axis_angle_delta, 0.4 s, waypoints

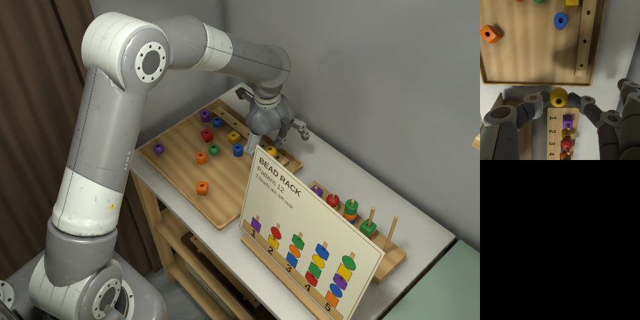R 631 60 140, 5 0 -100, 99 -11 5, 25, tips 0 -27 176, 30 99 175, 0 21 178, -30 95 176. Base. Camera -20 -485 1116, 45 45 -77, 67 -74 -5

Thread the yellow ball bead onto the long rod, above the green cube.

position: 1.4 -11.1 2.5; rotation: -0.87 0.20 -0.45 0.2; gripper: 1.0; thumb: 0.0 1.0 -0.3; index: 0.0 0.0 0.0; middle: 0.0 -1.5 -0.5; ring: 0.0 0.0 0.0
base: 0.0 0.0 0.0
